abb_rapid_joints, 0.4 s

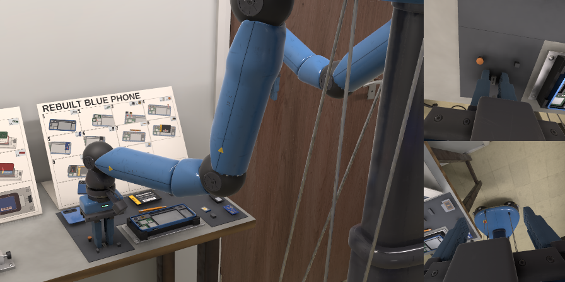R joints -15 42 72 0 -114 15, 634 -67 255, 0 0 -100, 0 -100 0, 94. L joints 42 4 86 0 -90 -34, 365 469 14, 0 0 -100, 14 -99 0, 18. Torso joints 830. Base. Camera -828 669 764, 86 -35 -37, -36 -93 3
T_ROB_R: MoveAbsJ [-15.0,41.5,72.2,0.0,-113.7,15.0], vmax, fine, tool0;
T_ROB_R: g_MoveTo 94.0;
T_ROB_L: MoveAbsJ [41.7,4.2,86.1,0.2,-90.4,-33.7], vmax, fine, tool0;
T_ROB_L: g_MoveTo 18.0;
Set_torso [830.3];
Set_base [0.0,0.0,0.0];

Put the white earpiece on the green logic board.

T_ROB_L: MoveAbsJ [41.8,4.3,85.8,0.2,-90.2,-33.8], vmax, fine, tool0;
T_ROB_L: g_MoveTo 7.0;
Set_base [-0.1,-0.1,0.0];
